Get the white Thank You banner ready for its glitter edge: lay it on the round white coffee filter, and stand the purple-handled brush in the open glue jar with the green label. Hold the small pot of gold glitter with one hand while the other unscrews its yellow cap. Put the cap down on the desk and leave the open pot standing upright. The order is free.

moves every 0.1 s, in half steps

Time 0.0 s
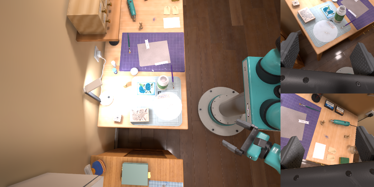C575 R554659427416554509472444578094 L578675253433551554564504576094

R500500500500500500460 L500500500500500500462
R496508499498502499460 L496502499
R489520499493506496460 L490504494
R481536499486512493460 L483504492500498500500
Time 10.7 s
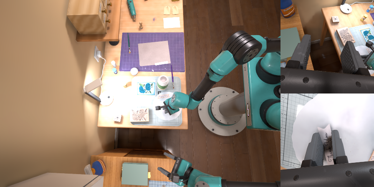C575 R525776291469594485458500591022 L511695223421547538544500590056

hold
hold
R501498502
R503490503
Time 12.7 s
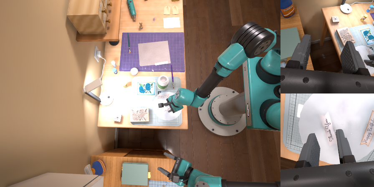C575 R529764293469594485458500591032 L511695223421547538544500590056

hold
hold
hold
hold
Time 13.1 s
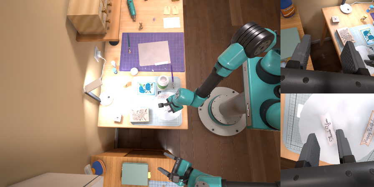C575 R529764293469594485458500591032 L511695223421547538544500590056

hold
hold
hold
hold
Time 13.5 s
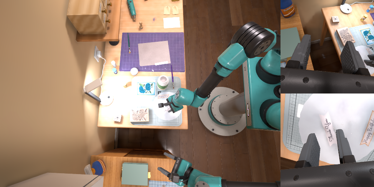C575 R529764293469594485458500591032 L511695223421547538544500590056

hold
hold
hold
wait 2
R507494502500506500492
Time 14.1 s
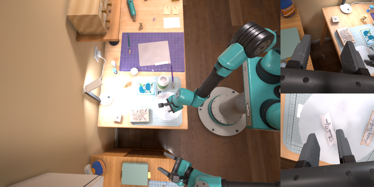C575 R529764293469594485458500591032 L511695223421547538544500590056

R514486507498514499500
R524474514495522497500
R534470520495530495500
R538466525492534494500
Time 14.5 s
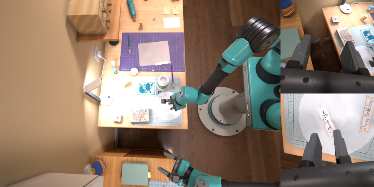C575 R534759296469594488473504596024 L511695223421547538544500590056

R537470530492534494500
R533474537492536494500
R530478542492536494500
R527482547490536492500
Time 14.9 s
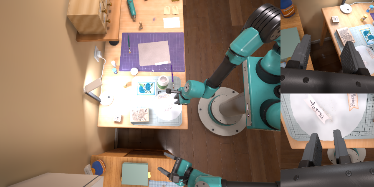C575 R541753303470595490500511599024 L511695223421547539544500590056

R525484553490536492500
R521488556490534492500
R520490559490534492500
R517492564489534490500
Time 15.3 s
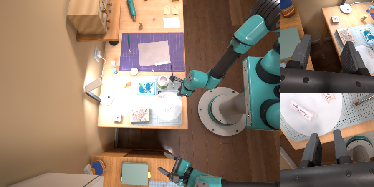C575 R546750316473596489527518594024 L511695223421547538544500590056

R516494566489534490500
R514498569489534490500
R511500572489534490500
R508504570489534489500
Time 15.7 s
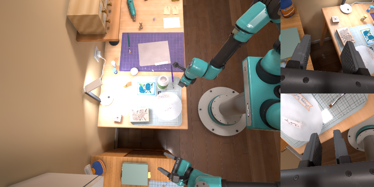C575 R549750331477596487552523582024 L511695223421547538544500590056

R505506567489532489500
R504508563489532489500
R501512560491534488500
R498514556490534486500
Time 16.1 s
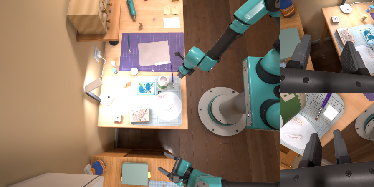C575 R550752345482597484573524564024 L511695223421547538544500590056

R495518551488532487500
R491520546488532487500
R490522542490530484500
R487526539487530483500
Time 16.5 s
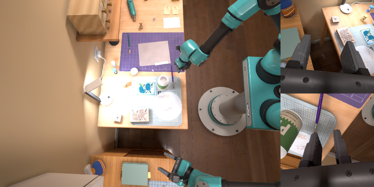C575 R549755354487597480587521545024 L511695223421547538544500590056

R484530533487530483500
R481532530489530482500
R478534527489530482500
R477536523489530482500
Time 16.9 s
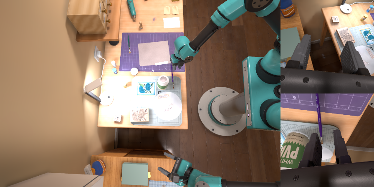C575 R544763362495596472598511519024 L511695223421547538544500590056

R478536518489526482500
R483528513492520486500
R488518509495514491500
R493508504
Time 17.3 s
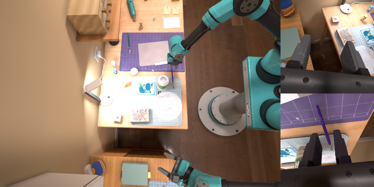C575 R540769365500594466600500503024 L511695223421547538544500590056

hold
R500500500500500500500
hold
R500504500500500500494
R498514501
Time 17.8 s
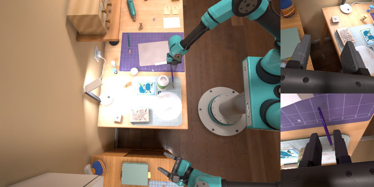C575 R540769365500594466600500502023 L511695223421547538544500590056

R497526503
R497532503
R496532501
R498526501
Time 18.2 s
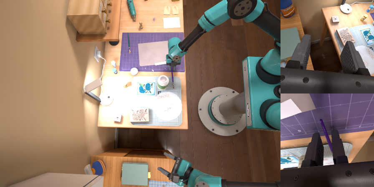C575 R539776366501594466600500502018 L511695223421547538544500590056

R498520501
hold
R500504500
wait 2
R502504499
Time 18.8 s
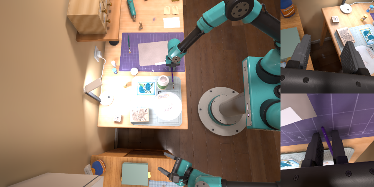C575 R539778366500594466600500502019 L511695223421547538544500590056

R502506499
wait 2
R500502500
R500500500
hold
R502500499500500500488
hold
R500500500
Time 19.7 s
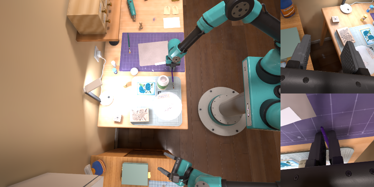C575 R539778366500594466600500502005 L511695223421547538544500590056

hold
R500500500500500500497
hold
R500498500
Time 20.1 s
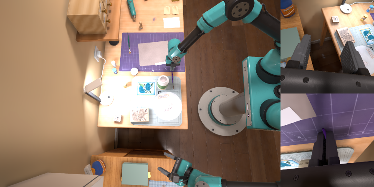C575 R539778366500594466600500502002 L511695223421547538544500590056

R500488500
R500476500
R498470501
R498472501
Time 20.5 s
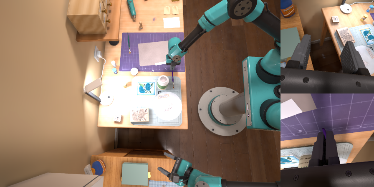C575 R539774366500594466600500502002 L511695223421547538544500590056

R500484500
hold
hold
R499480498
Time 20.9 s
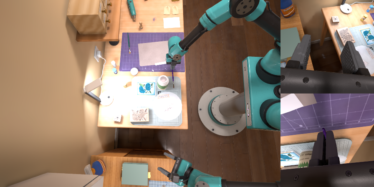C575 R539772366500594466600500502002 L511695223421547538544500590056

R498458499501498504500
R493436496506492513500
R489424490510484520500
R488422487513480526500
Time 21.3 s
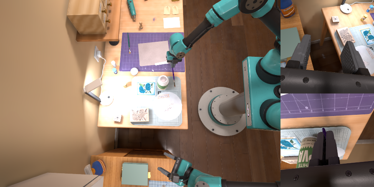C575 R538759365494595470599509508002 L511695223421547538544500590056

R488428487514478527500
R486432487515478527500
R486436487517480526500
R486434487518480528500
